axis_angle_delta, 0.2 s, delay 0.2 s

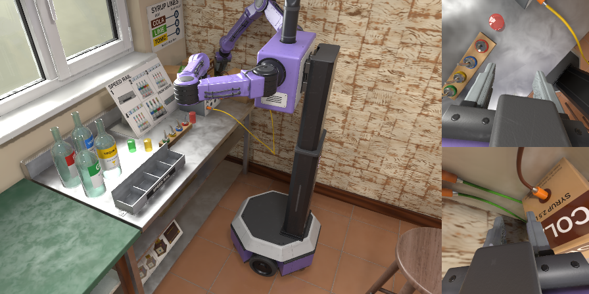R 575 -498 893, 33 -29 -90, 74 67 6, 34. L 435 59 973, 11 -24 -97, -91 -42 0, 59. Base. Camera -244 1373 1737, 33 -74 -59, -92 -40 -1

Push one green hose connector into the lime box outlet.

right position: -2.1 -1.3 -0.2; rotation: -0.02 0.01 -1.00 34.6; gripper: 3.7
left position: 0.0 0.0 0.0
base: 0.0 0.0 0.0
